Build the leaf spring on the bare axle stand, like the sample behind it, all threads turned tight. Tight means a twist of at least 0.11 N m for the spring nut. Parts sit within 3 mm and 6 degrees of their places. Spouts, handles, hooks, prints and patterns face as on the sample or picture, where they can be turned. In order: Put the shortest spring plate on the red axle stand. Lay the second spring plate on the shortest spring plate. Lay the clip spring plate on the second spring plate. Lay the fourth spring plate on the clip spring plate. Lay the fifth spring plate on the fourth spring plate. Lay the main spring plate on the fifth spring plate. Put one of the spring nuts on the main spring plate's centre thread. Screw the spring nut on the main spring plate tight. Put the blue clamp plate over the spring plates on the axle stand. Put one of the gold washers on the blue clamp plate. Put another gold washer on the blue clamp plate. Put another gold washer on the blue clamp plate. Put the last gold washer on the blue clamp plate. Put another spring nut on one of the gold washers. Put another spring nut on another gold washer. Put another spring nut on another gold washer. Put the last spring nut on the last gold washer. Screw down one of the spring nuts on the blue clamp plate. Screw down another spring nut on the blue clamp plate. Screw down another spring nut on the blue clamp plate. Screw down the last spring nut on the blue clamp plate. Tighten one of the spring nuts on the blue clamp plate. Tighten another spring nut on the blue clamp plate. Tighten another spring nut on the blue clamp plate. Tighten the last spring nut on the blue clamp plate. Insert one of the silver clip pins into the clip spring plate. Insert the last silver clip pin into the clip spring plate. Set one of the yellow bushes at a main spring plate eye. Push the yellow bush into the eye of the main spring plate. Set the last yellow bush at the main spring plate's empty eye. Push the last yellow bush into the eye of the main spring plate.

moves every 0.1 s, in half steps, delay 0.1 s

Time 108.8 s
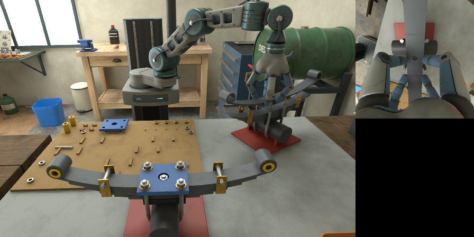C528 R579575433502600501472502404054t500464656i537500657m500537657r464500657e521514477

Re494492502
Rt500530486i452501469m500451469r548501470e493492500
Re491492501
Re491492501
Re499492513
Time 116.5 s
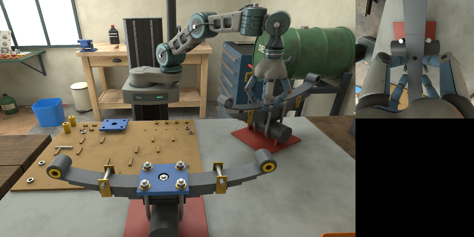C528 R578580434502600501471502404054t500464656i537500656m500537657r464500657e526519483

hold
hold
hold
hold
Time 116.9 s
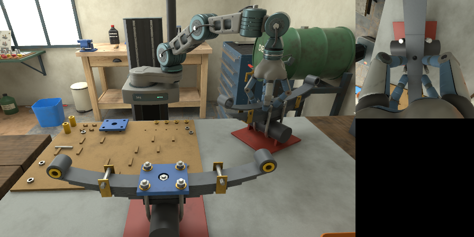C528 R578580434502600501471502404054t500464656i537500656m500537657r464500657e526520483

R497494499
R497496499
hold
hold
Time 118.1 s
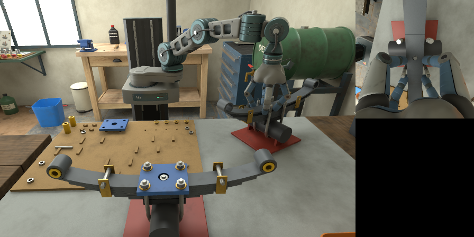C528 R578583434502600501471502404054t500464656i537500656m500537657r464500657e527524483

hold
Rm499451469r548501471
Rm499451469r548501471
R497488502i452501467m499451468r548501471
R497486502m499451468r548501471
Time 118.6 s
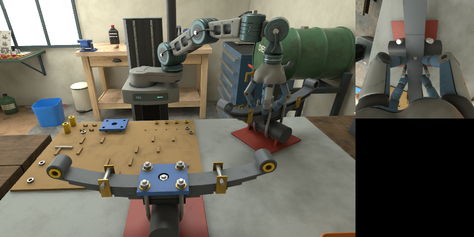C528 R578583434502600501471502404054t500464656i537500656m500537657r464500657e527524483

Rm499451468r548501471
Rm499451469r548501471
Rm499451469r548501471
Rm499451469r548501471
R498496501m499451468
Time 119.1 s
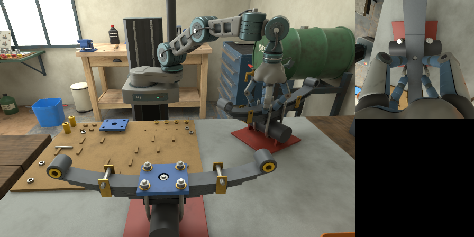C528 R578582434502600502471503404054t500464656i537500656m500537657r464500657e527522482

R498506501501498497500m499451468
R498512501501496497500m499451468
R497512502501496497500m499451468
R497506502m499452469
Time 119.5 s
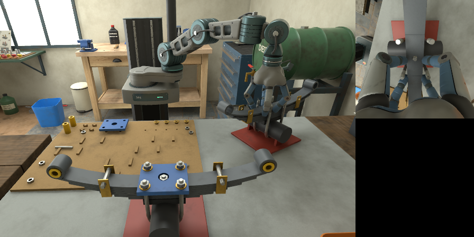C528 R578585433503600502473503404053t500464656i537500656m500537657r464500657e527524483

R497502502m499452469
Rm499452468
Rm498452468
Rm498452469
R497502502500500500500t500519493i468500484m499468485r531500486
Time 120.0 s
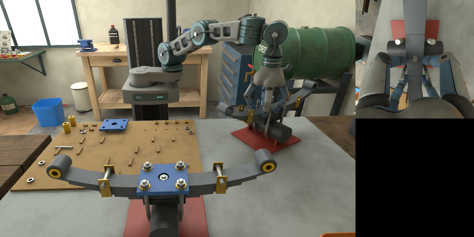C528 R578586433503600502473502404053t500464656i537500656m500537656r464500657e527525483

Rt500503499i494500498m500494498r506500498
Rt500498500i502500500m500502500r498500500
Rt500496500i503500500m500503500r496500500
Rt500493500i506500500m500506500r492500500
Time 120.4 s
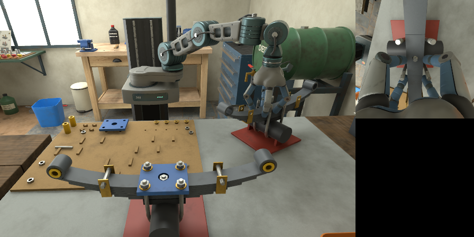C528 R578586433502600501473502404058t500462657i540500657m500539657r462500657e528526484

Rt500492500i507500500m500507500r491500500
Rt500494501i507500501m500507501
Ri504500501m500504501r497500501
Ri500500501m500501501
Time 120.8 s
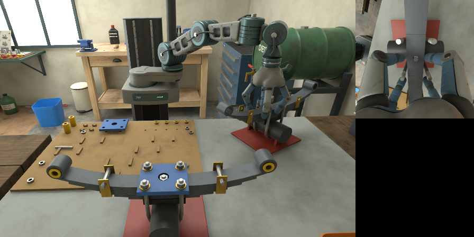C528 R578586434503600502473502404073t500454657i547500657m500546657r454500657e528526484

Ri499500500m500499500r501500500
R500490500
R500466500
R499448498
R499448498
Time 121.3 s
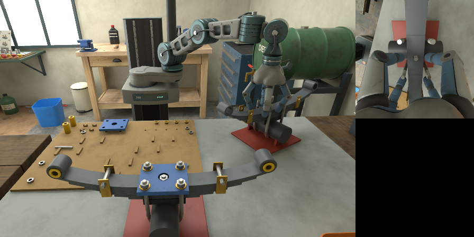C528 R578583434503600501473502404074t500453658i546500657m500546657r454500657e527523483

R499456498
R498472501
hold
hold
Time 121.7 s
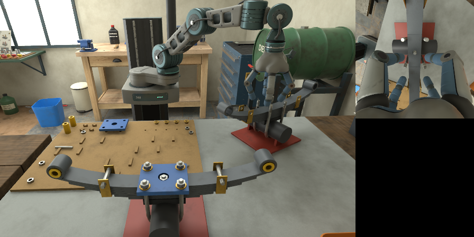C528 R578573433502600501472502404074t500453658i546500657m500546657r454500657e523514478

R499502503
hold
hold
hold
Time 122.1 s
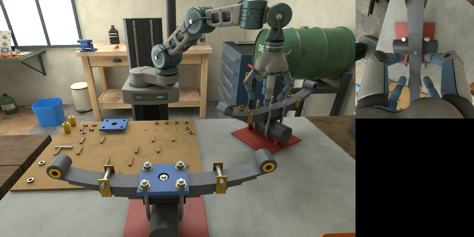C528 R578573433503600502473502404074t500453658i546500657m500546657r454500657e522513478

hold
R500500500
R503504498
hold
R502502499
hold
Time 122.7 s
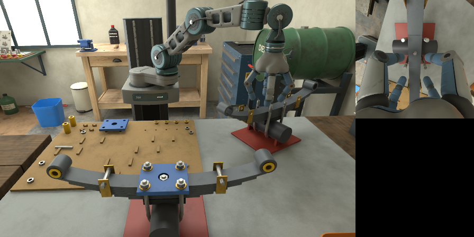C528 R578574433503600502473502404074t500453658i546500657m500546657r454500657e522514477

hold
hold
R498498501
R491492504
R481480507e484472508
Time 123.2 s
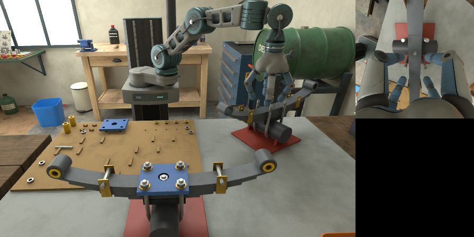C528 R578574434503600502473502404074t500453658i546500657m500546657r454500657e522514477

R470468512e468456513
R456462516e455446519
R443460522e445442529
R430462528e436442534
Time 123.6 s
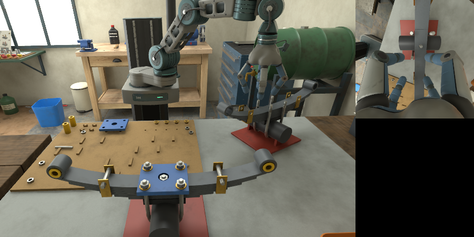C528 R571567436503600502473502404074t500453658i546500657m500546657r454500657e516506481

R422466531499500503500e430446535
R417474530e430456535
R420482528500500504500e433464533
R431488526499500506500e442474528
